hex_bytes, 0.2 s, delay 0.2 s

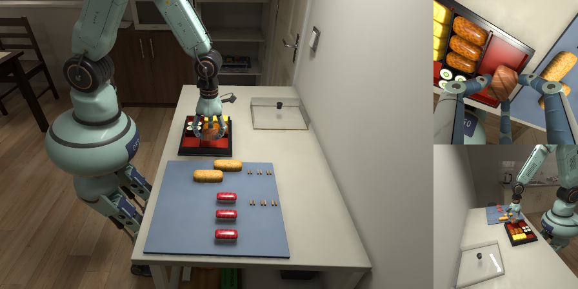R -26 557 776, 0 100 -1, -6 -1 -100, 49, tips 0 -34 146, 27 15 146, -28 15 146. Base. Camera 641, 0 62 79, 100 0 0

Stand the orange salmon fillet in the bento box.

7005FB7FE800800800C27800800800800800800800800800800800800
